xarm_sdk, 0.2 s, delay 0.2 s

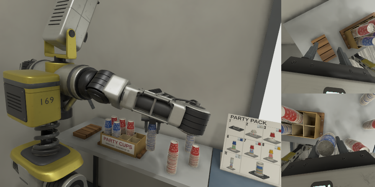R 372 -254 179, 28 13 -95, 42 -91 0, 48. L 417 227 198, 34 -23 -91, -57 -82 0, 63. Base. Camera -374 -617 555, 84 50 -22, 52 -85 7
right.set_servo_cartesian([372.3, -254.3, 179.3, -179.8, -18.0, 25.1])
right.set_gripper_position(373)
left.set_servo_cartesian([416.7, 227.3, 198.4, -180.0, -24.2, -34.8])
left.set_gripper_position(487)
base.move(0.0, 0.0, 0.0)

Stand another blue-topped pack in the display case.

right.set_servo_cartesian([373.0, -196.6, 218.9, -179.8, -18.0, 37.2])
right.set_gripper_position(343)
left.set_servo_cartesian([416.5, 227.3, 198.0, -180.0, -24.2, -34.8])
base.move(-0.2, 0.0, 0.0)
